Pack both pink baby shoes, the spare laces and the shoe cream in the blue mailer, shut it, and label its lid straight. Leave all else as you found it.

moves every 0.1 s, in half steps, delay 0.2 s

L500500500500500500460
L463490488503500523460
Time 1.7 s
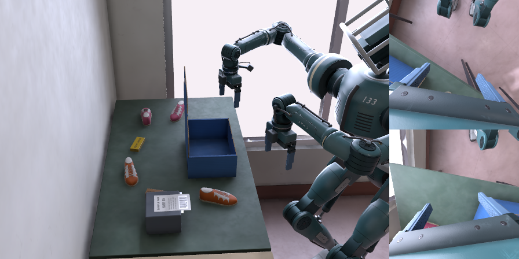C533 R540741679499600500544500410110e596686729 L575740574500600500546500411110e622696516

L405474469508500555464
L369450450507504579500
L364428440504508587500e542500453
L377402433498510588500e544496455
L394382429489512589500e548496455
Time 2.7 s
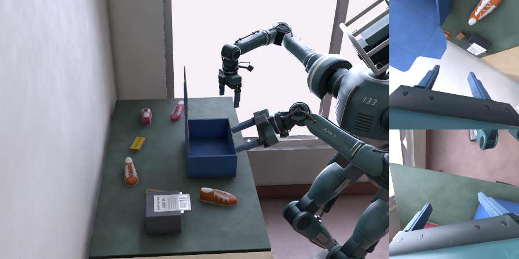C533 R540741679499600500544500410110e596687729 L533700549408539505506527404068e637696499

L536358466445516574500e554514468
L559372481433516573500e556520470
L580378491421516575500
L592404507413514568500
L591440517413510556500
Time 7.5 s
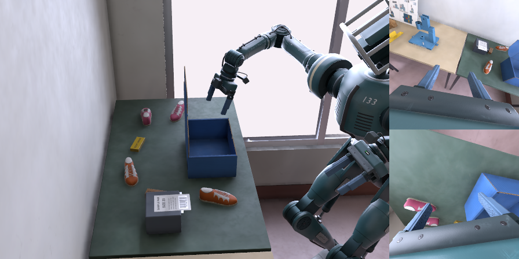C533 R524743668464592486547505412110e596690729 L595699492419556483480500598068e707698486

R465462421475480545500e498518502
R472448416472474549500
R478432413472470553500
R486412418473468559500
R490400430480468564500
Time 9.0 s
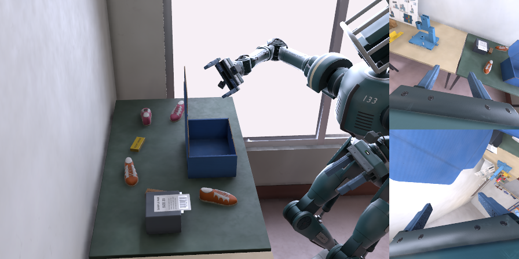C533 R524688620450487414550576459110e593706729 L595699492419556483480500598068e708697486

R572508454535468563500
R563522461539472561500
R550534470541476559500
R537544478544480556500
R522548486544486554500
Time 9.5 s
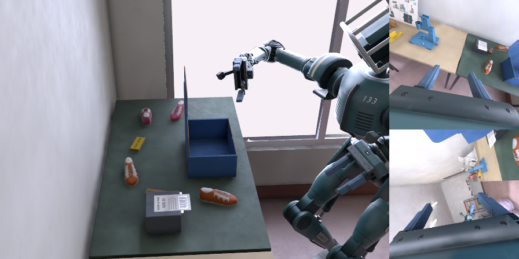C533 R543687607484496401507600495110e588706725 L595699492419556483480500598068e707697486

R507550493546490552500e484486486 Le500500502
R492548501546494550500e484480486 Le500500502
R479540510545500548500e488480484
R470536515543504545500e488484486
R461528520541506543500e488482486
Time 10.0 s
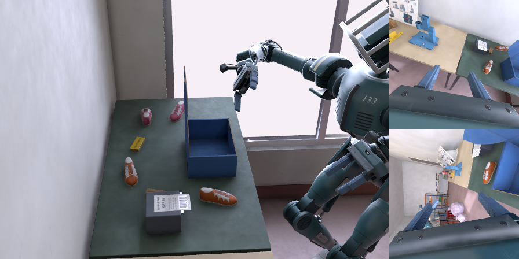C533 R547699604490531406459585533110e583704721 L595699492419556483480500598068e708697486

R455518525539510541500e489476487
R453508527536512538500e491476489
R452500531532514536500e495480493
R452494531530514534500e493482491
R456488531527516531500e495484493
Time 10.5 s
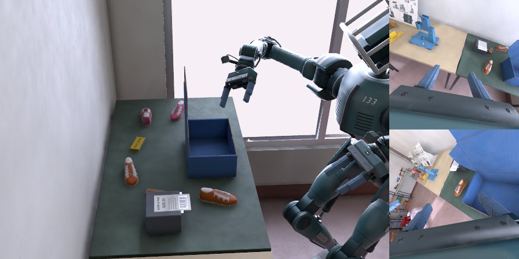C533 R537705610467555423437547561110e580699719 L595698492419556483480500598068e707698486

R460486530523516527500e496486496
R464482528519514524500e498484496
R469480525516512520500
R475482521512512518500
R480486518510510515500
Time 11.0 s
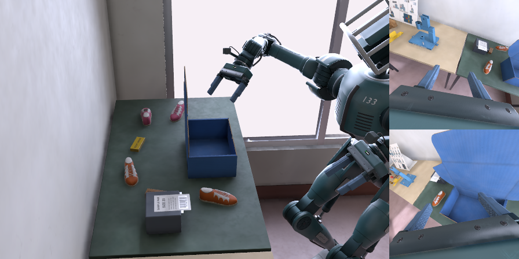C533 R526702618443559443438514577110e579694717 L595699492419556483480500598068e707698486

R484488514507506511500
R491492509505504507500
R495496505
R500498500
hold
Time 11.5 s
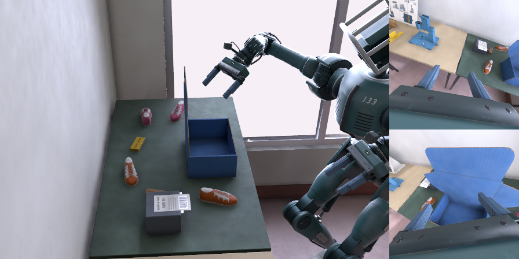C533 R521699622432556453443500582110e578693716 L595699492419556483480500598068e707698486

hold
B503500497
B510500487
B521499474
B533497460
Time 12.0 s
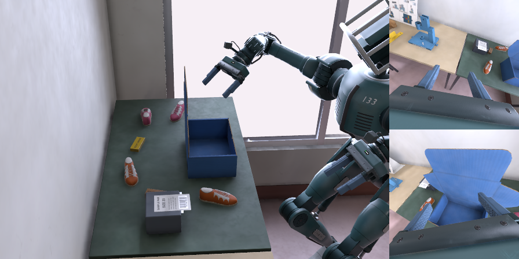C533 R521698623431556453444500583110e578693716 L594698492419556484480500598068e707698486

B543496447
B551495436
B556495429
B560494425
B562493423
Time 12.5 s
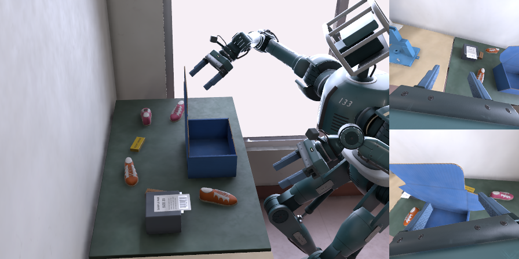C533 R505698643424556466459500591110e578693723 L554699501417556498498500600068e669698476

B562493423
B559494426
B554495432
B547495441
B538496452
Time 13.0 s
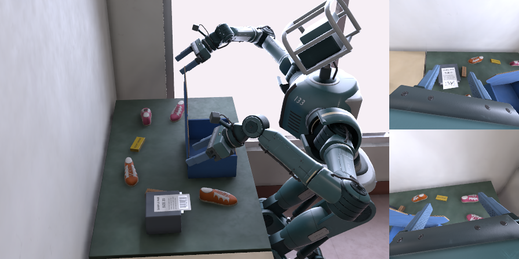C533 R487699678418556488485500599110e580693735 L496699528420556521525500597068e600698472

B528498465
B517499479
hold
hold
hold
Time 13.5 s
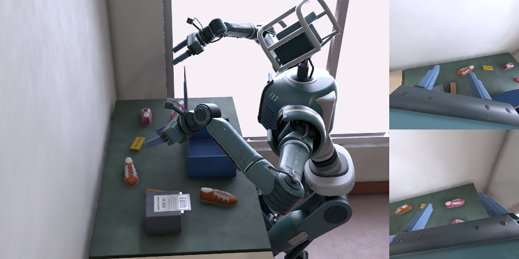C533 R482699697417556499499500600110e582693742 L470699547424556531538500592068e561698479

hold
hold
hold
R476528463502476496460 L495536507491496471492
R452556428507450493460 L492572515483494442500
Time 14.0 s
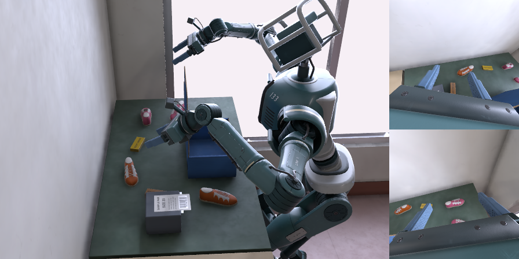C533 R483698696417556499499500600110e582693742 L471699547423556531538500593068e561698479

R438572412507440491460 L489590521478492429500
R442570411507438491500 L492588519476492427500
R444568409507438491500 L496584520476492427500e401466571
R444570411507438491500 L496582520476492427500e404472581
R446570413507440491500 L496576520478492431500
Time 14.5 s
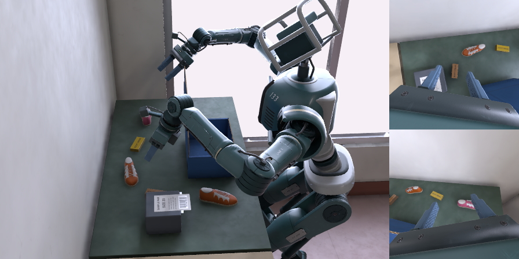C533 R470713678429563468456496590073e571694739 L469717551462591516532497595060e543691489

R448568413507438493500 L496574520478492431500
R450568414507438493500 L494574519478492429500
R451566420507442493500 L494566517480492433500e423514622
R454560426507448493500 L497542512487496458500e454508585
R459554435507452493500 L498514504494498485500
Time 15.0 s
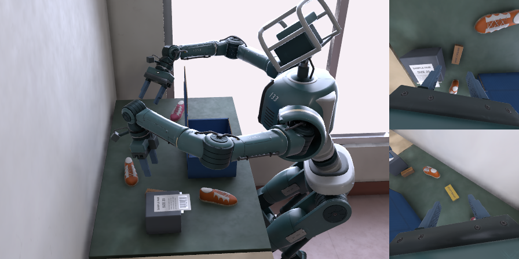C533 R456730656461570441415497553065e546701724 L468737556525597496524498597060e519689513

R470544448507460495500
R481524470504478498500
R493510493502494500500
hold
hold
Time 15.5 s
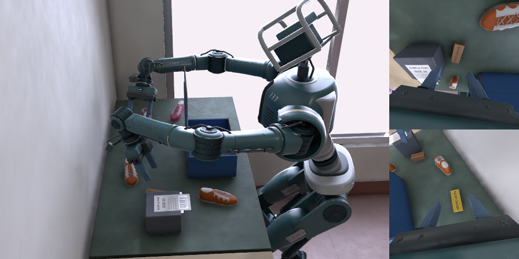C533 R448741642486574435402500522065e528706699 L467741557537593492522500598060e513690525

R499534488516500498500 L500500500
R501568474529500493500
R500582468527498495500
R497576475514500498500
R498562484
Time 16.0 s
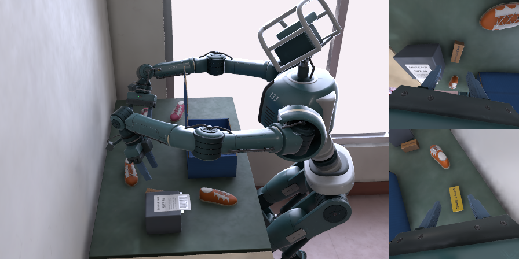C533 R448750639488582445402500522065e526706695 L467741557537593492522500598060e513690525

R497544488502500500460
R499522492502500500460
R500508498500500500460
R500500500500500500460
R500500502500500500460
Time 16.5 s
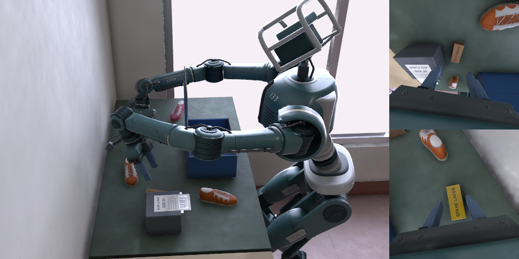C533 R447762636489585449402500522050e524711689 L467741557537593492522500598060e513690525

R500500500500500500464
hold
hold
hold
hold
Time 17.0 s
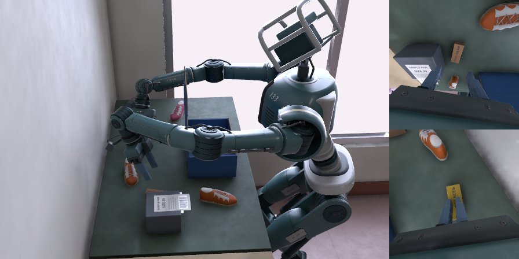C533 R448762636489585448402500521005e524711689 L467741557537593492522500598060e513690525

R500496500
R500486504
R501470508
R504440517
R507416527
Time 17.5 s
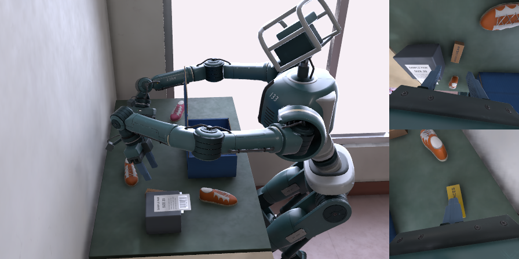C533 R448760636489585448402500522000e524711689 L467741557537593492522500598060e513690525

R518410538500502500500
R533420548e529454564
R555436563500504500500
R573448577500506500500
R585458585498506498500
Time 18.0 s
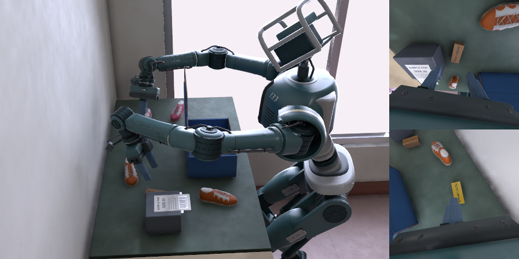C533 R453740645487585449403500523000e528701699 L467741557537593492522500598060e513690525

R588462587498506498500
R593468583500508498500
R597472582500512500500
R601478580500514500500
R604482575500518498500
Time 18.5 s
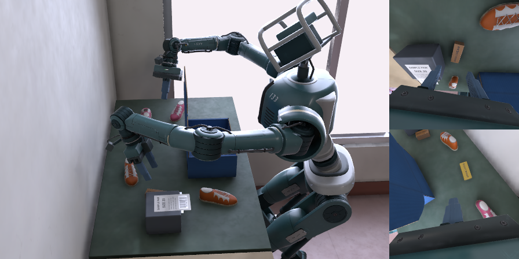C533 R476730667484585450405499530000e548697725 L467741557537593492522500598060e513690525

R600488556500522498500
R593494533500528498500
R575498499498534498500
R556502466498536498500
R538506436500538498500e510488503
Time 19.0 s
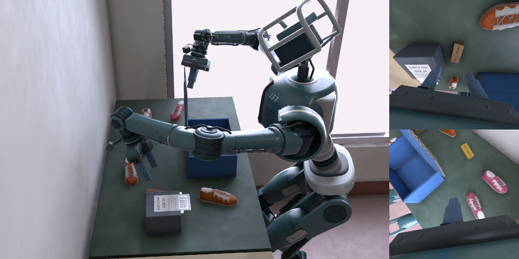C533 R501727681473585454413499549000e577698741 L467741557537593492522500598060e513690525

R526506416500542500500
R516508395500544500500
R510510382498548498500
R507510376498550498500
R509510374498550500500e362442407
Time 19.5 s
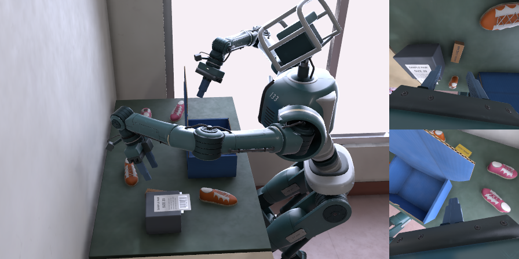C533 R509728660459585467437499578000e576695741 L467741557537593492522500598060e513690525

R509510374500550500500
R509510374500550500500
R509512372498552500500
R512512381498548500500e420460325
R509508425500530500500
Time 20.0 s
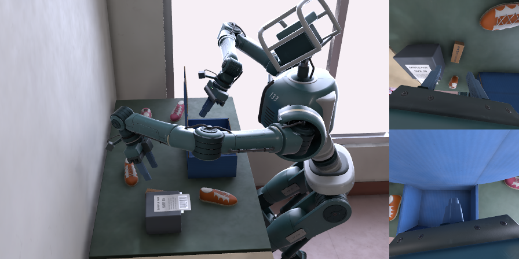C533 R510731628448585488477499597000e541681713 L467741557537593492522500598060e513690525

R505502472
R500500498498502500500
hold
R499496508498498500540
R494482548498488502540
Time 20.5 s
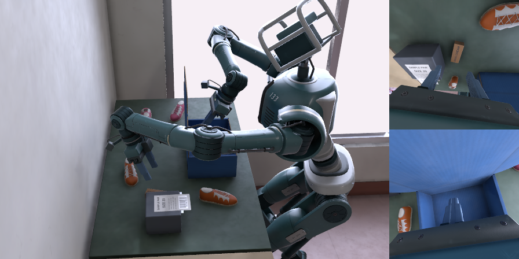C533 R512732615447585498496500600000e530676689 L467741558537593492522500598060e513690525

R487466589498476504540
R485458611500470504540
R486458615500470504540
R487460611500470504534
R483462611500470504500e616538610
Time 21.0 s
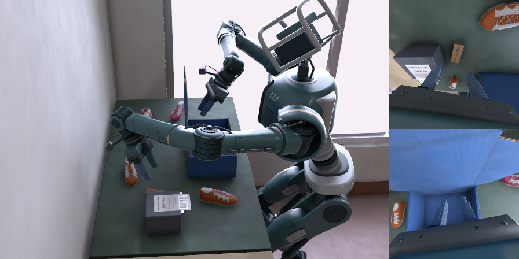C533 R509725633446584488479501598036e540678711 L467741558537593492522500598060e513690525

R477468606500470504500
R472474599500472504500
R463488592500472504500
R453500587500470504500
R440514582498470504500
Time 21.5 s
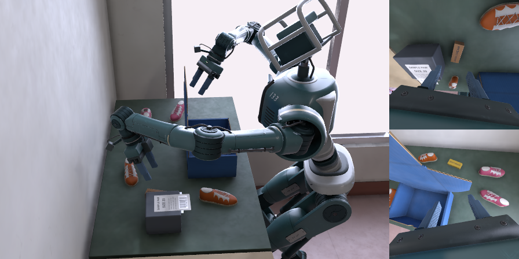C533 R504717660449581473454501589065e568689737 L467741557537593492522500598060e513690525

R429526574498468504500
R418542561500468504500
R412550544500470504500
R411552518498470504500e440512477
R416550494498468504500
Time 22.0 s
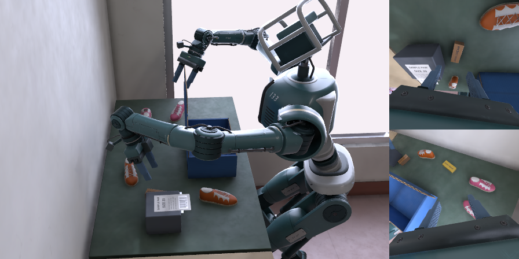C533 R487723679456579457431501572065e574697740 L467741557536593492522500598060e513690525

R423544471498470504500
R431540452498472504500
R436536430498472504500
R438534414498470504500
R439532400498470504500
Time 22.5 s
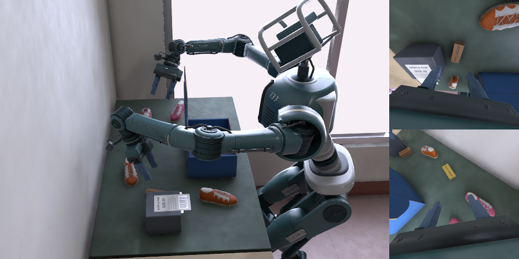C533 R466735675468577445414501552065e556702732 L467741557536593492522500598060e513690525

R440532392498470502500
R443532389498470502500
R448528397498472504500
R468518434498482502500
R487506474500494502500
